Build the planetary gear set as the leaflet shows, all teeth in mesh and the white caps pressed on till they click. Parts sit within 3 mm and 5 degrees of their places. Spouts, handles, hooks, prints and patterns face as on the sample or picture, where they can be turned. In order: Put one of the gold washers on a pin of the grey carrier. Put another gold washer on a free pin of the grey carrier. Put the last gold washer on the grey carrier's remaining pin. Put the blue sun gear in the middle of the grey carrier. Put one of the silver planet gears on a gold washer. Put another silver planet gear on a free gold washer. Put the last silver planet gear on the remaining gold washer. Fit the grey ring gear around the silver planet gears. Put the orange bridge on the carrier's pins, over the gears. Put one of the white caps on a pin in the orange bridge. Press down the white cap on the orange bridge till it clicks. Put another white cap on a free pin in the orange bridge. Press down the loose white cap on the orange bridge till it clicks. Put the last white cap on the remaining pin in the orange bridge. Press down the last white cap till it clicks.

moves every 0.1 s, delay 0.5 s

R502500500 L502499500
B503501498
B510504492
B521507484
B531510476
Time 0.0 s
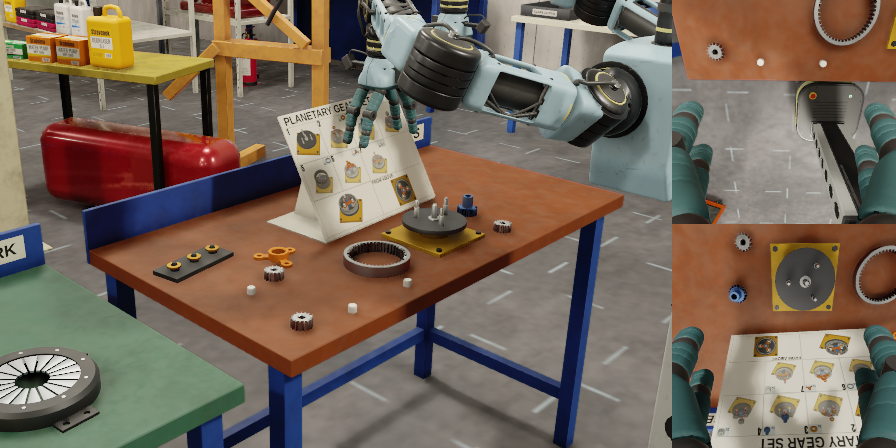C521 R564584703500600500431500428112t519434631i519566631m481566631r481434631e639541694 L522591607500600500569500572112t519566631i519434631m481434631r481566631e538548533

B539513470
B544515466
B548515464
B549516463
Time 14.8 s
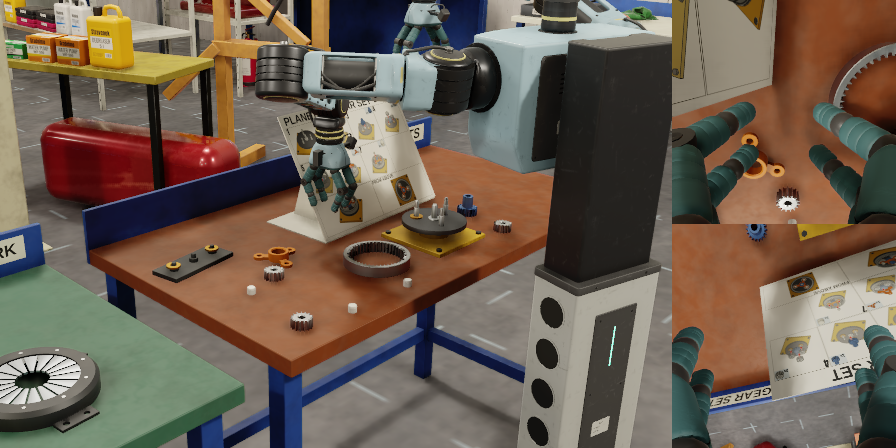C521 R552584749500600500414500448112t519434631i519566631m481566631r481434631e623541721 L493648671500600500577500436041t519528631i519472631m481472631r481528631e480565599

L440513490500513501500
L441516493500512501500
L445518496500510502500
L452519498500508502500
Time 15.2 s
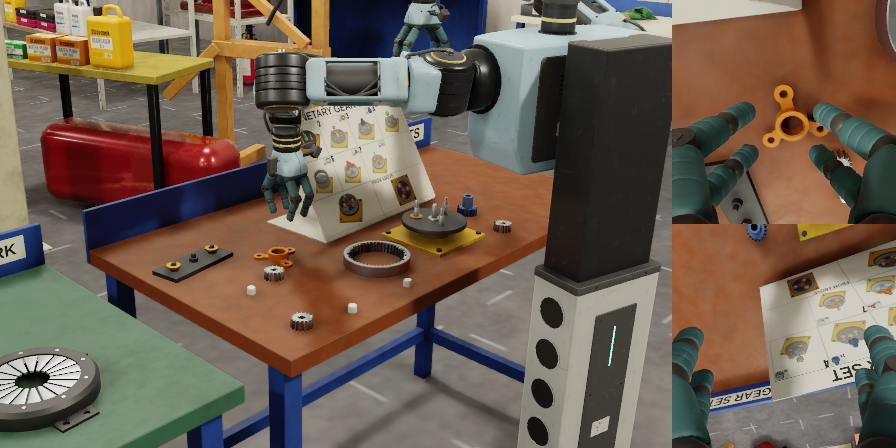C521 R552584749500600500414500448112t519434631i519566631m481566631r481434631e623541721 L472650664501600501564500423041t519528631i519472631m481472631r481528631e481567592

L466518500500505502500
L480515501500503502500
L492509501
hold
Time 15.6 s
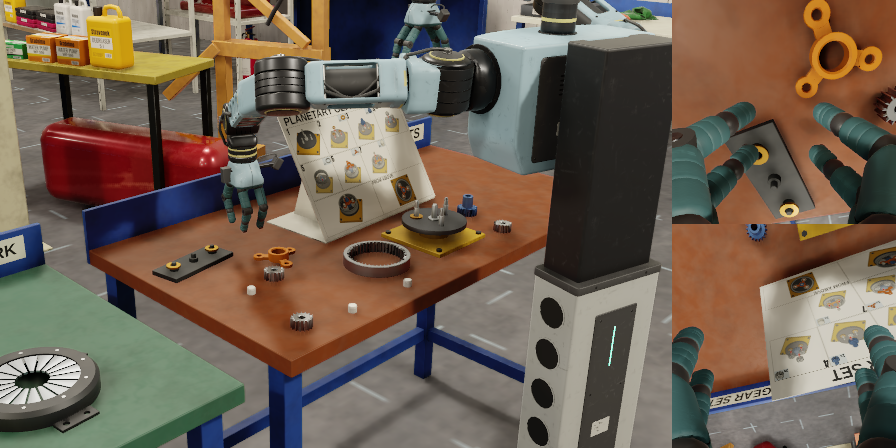C521 R552584749500600500414500448112t519434631i519566631m481566631r481434631e623541721 L449656660502600500550499413041t519528631i519472631m481472631r481528631e480569598

L501500500
hold
hold
hold
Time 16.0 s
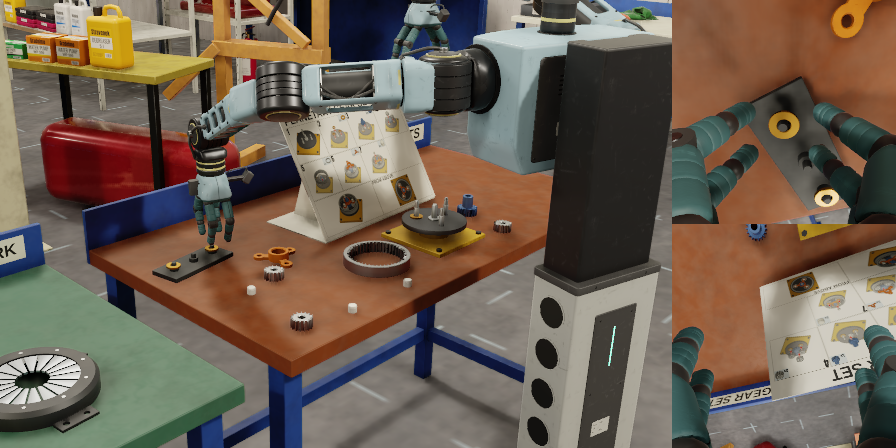C521 R552584749500600500414500448112t519434631i519566631m481566631r481434631e623541721 L437663660500600500544500410041t519528631i519472631m481472631r481528631e480573605

hold
L503498500
Le500497504
hold
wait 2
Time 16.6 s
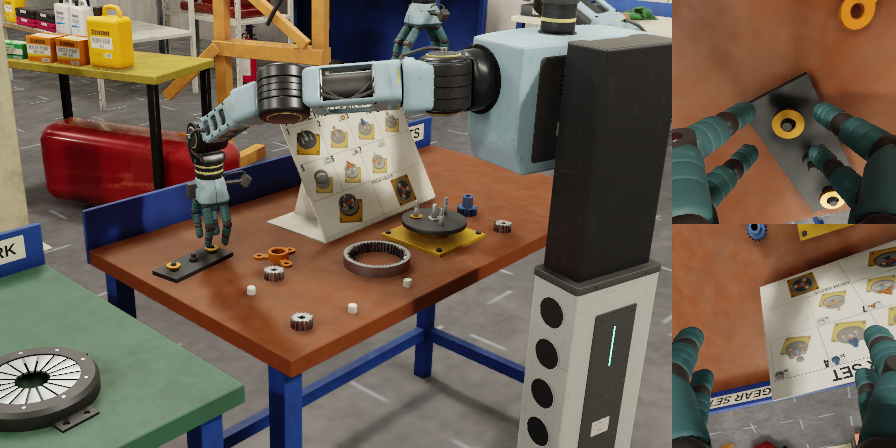C521 R552584749500600500414500448112t519434631i519566631m481566631r481434631e623541721 L437663660500600500544500410041t519528631i519472631m481472631r481528631e480574606

L499505497t500496500i500505500m500504500r500495500
L498511495
L499515495t500495500i500505500m500504500r500495500
L500515497t500496500i500505500m500504500r500495500
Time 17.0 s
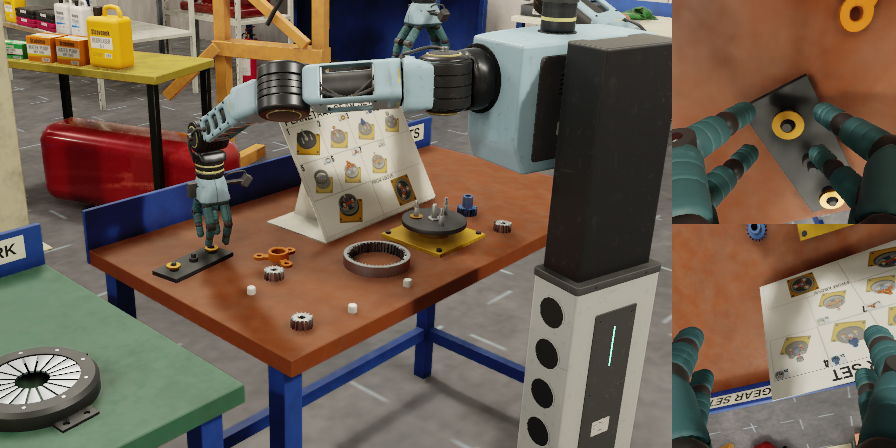C521 R552584749500600500414500448112t519434631i519566631m481566631r481434631e623541721 L437663660500600500544500410041t519528631i519472631m481472631r481528631e480573606

L501510499t500496500i500505500m500504500r500495500
Lt500496500i500505500m500504500r500495500
Lt500496500i500505500m500504500r500495500
Lt500496500i500505500m500504500
